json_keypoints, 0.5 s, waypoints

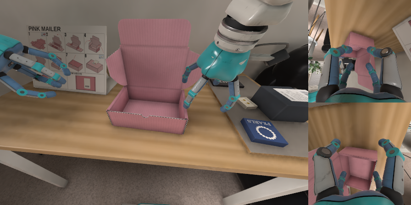R 396 -120 879, 28 0 -96, -62 76 -18, 112, tips 0 -63 123, 62 0 124, 0 62 124, -62 0 124. L 389 259 906, 25 -60 -76, 46 76 -45, 50, tips 0 32 123, 31 0 123, 0 -32 123, -32 0 123. Base. Head 2 40. Camera 162 3 1035, 77 3 -64, 4 -100 0
{"right": {"points": [362.6, -119.7, 994.7, 436.7, -170.1, 891.1, 354.8, -69.3, 867.6], "thumb": [0.0, -62.9, 123.2], "index": [62.4, 0.0, 123.7], "middle": [0.0, 62.5, 123.9], "ring": [-62.2, 0.0, 123.7]}, "left": {"points": [359.4, 331.4, 997.5, 405.3, 286.2, 890.3, 373.0, 232.7, 922.0], "thumb": [0.0, 31.9, 123.3], "index": [31.5, 0.0, 123.2], "middle": [0.0, -31.7, 123.2], "ring": [-31.8, 0.0, 123.3]}, "base": [0.0, 0.0, 0.000], "head": [0.036, 0.695]}

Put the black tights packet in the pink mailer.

{"right": {"points": [389.7, -194.3, 1005.3, 426.2, -264.8, 890.5, 403.7, -124.4, 885.4], "thumb": [0.0, -67.6, 123.6], "index": [67.8, 0.0, 122.9], "middle": [0.0, 67.6, 122.9], "ring": [-67.6, 0.0, 122.8]}, "left": {"points": [359.5, 331.3, 997.3, 405.5, 286.3, 890.1, 373.1, 232.6, 921.9], "index": [32.1, 0.0, 123.3], "middle": [0.0, -31.3, 123.1], "ring": [-31.4, 0.0, 123.2]}, "base": [-0.1, 0.0, 0.000]}
